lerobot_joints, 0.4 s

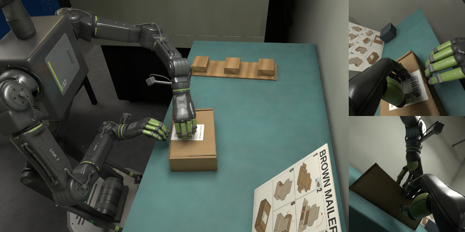R joints 23 22 -90 105 -76 -96 89, 404 -50 906, 87 -19 -45, 47 4 88, 19, tips 15 30 124, 21 64 126, 4 64 125, -12 64 121, -28 66 109. L joints 67 20 -76 87 81 -59 -21, 473 -54 939, 1 -1 -100, -14 99 -1, 36, tips 15 -20 124, 21 -70 125, 4 -72 125, -13 -70 122, -27 -73 110. Torso joints 475. Base. Camera 614 -738 1690, -16 70 -69, 99 12 -11
{"right_j1.pos": 23.3, "right_j2.pos": 22.2, "right_j3.pos": -89.9, "right_j4.pos": 105.0, "right_j5.pos": -75.9, "right_j6.pos": -95.5, "right_j7.pos": 88.8, "right_grip.pos": 20, "right_thumb_x.pos": 15.0, "right_thumb_y.pos": 29.5, "right_thumb_z.pos": 124.4, "right_index_x.pos": 21.0, "right_index_y.pos": 64.1, "right_index_z.pos": 125.6, "right_middle_x.pos": 4.0, "right_middle_y.pos": 63.7, "right_middle_z.pos": 125.2, "right_ring_x.pos": -12.4, "right_ring_y.pos": 64.2, "right_ring_z.pos": 121.3, "right_little_x.pos": -28.1, "right_little_y.pos": 66.4, "right_little_z.pos": 109.5, "left_j1.pos": 67.1, "left_j2.pos": 19.8, "left_j3.pos": -75.7, "left_j4.pos": 87.0, "left_j5.pos": 80.7, "left_j6.pos": -58.7, "left_j7.pos": -21.4, "left_grip.pos": 37, "left_thumb_x.pos": 14.8, "left_thumb_y.pos": -20.4, "left_thumb_z.pos": 124.3, "left_index_x.pos": 20.7, "left_index_y.pos": -70.1, "left_index_z.pos": 125.5, "left_middle_x.pos": 4.0, "left_middle_y.pos": -71.8, "left_middle_z.pos": 125.1, "left_ring_x.pos": -12.6, "left_ring_y.pos": -70.5, "left_ring_z.pos": 121.7, "left_little_x.pos": -27.4, "left_little_y.pos": -72.5, "left_little_z.pos": 109.6, "t1.pos": 474.6, "forward.pos": 0.0, "left.pos": 0.0, "turn_left.pos": 0.0}

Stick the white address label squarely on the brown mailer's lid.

{"right_j1.pos": 23.3, "right_j2.pos": 22.2, "right_j3.pos": -89.9, "right_j4.pos": 105.0, "right_j5.pos": -75.9, "right_j6.pos": -95.5, "right_j7.pos": 88.8, "right_grip.pos": 20, "right_thumb_x.pos": 14.8, "right_thumb_y.pos": 29.2, "right_thumb_z.pos": 124.3, "right_index_x.pos": 20.4, "right_index_y.pos": 64.0, "right_index_z.pos": 124.8, "right_middle_x.pos": 4.0, "right_middle_y.pos": 63.7, "right_middle_z.pos": 125.1, "right_ring_x.pos": -12.3, "right_ring_y.pos": 64.2, "right_ring_z.pos": 121.3, "right_little_x.pos": -28.0, "right_little_y.pos": 66.6, "right_little_z.pos": 109.5, "left_j1.pos": 66.0, "left_j2.pos": 21.7, "left_j3.pos": -76.5, "left_j4.pos": 92.6, "left_j5.pos": 78.3, "left_j6.pos": -58.5, "left_j7.pos": -17.1, "left_grip.pos": 34, "left_thumb_x.pos": 15.8, "left_thumb_y.pos": -22.4, "left_thumb_z.pos": 125.3, "left_index_x.pos": 20.8, "left_index_y.pos": -70.5, "left_index_z.pos": 124.9, "left_middle_x.pos": 4.0, "left_middle_y.pos": -70.8, "left_middle_z.pos": 126.1, "left_ring_x.pos": -12.6, "left_ring_y.pos": -70.4, "left_ring_z.pos": 121.8, "left_little_x.pos": -27.3, "left_little_y.pos": -72.4, "left_little_z.pos": 109.6, "t1.pos": 474.5, "forward.pos": 0.2, "left.pos": 0.0, "turn_left.pos": 0.0}
